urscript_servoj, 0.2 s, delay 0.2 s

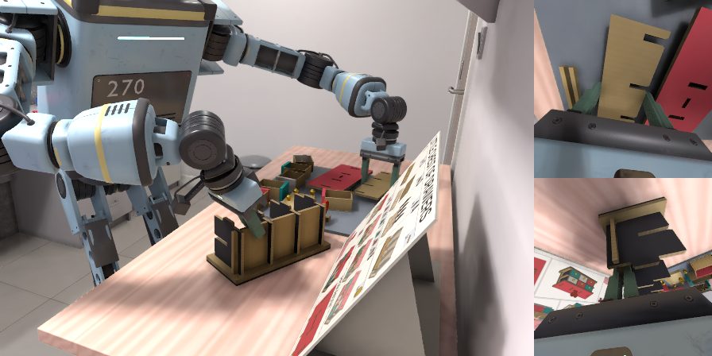R joints 85 28 -71 84 -98 66 146, 557 -59 88, 7 49 -87, -99 14 0, 5. L joints 82 62 -73 78 79 -78 116, 506 476 33, -1 -1 -100, -99 -17 1, 72. Torso joints 445. Base. Camera 1037 -539 426, -65 68 -33, 72 70 3
servoj([1.4834, 0.4938, -1.2470, 1.4643, -1.7104, 1.1600, 2.5549]) # right
rq_move(243) # right
servoj([1.4276, 1.0754, -1.2817, 1.3678, 1.3743, -1.3537, 2.0182]) # left
rq_move(89) # left
set_torso([0.445])
set_base([0.000, 0.000, 0.0000])

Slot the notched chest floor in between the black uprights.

servoj([1.4764, 0.4906, -1.2492, 1.4545, -1.7137, 1.1524, 2.5463]) # right
rq_move(254) # right
servoj([1.4932, 1.1083, -1.2811, 1.4970, 1.3858, -1.4373, 1.9299]) # left
rq_move(112) # left
set_base([0.000, 0.000, -0.0003])
